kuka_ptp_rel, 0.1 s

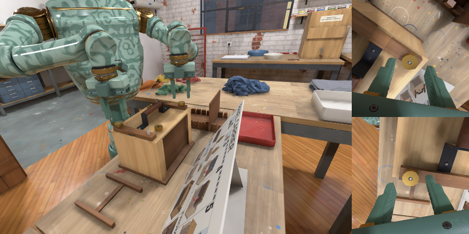R joints 68 29 -73 95 112 -120 146, 454 -130 232, -1 0 -100, 68 74 -1, 45. L joints 56 22 -53 92 111 -141 -114, 467 128 232, 0 0 -100, 67 74 0, 45. Torso joints 517. Base. Camera 962 -253 457, -73 51 -46, 60 80 -7

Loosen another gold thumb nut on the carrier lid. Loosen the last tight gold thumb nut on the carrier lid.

R: PTP_REL {A1 -1.09, A2 -0.20, A3 0.06, A4 -0.55, A5 -1.56, A6 0.89, A7 -0.97}
L: PTP_REL {A1 -1.22, A2 -0.24, A3 0.47, A4 -0.24, A5 -1.83, A6 0.77, A7 -1.24}
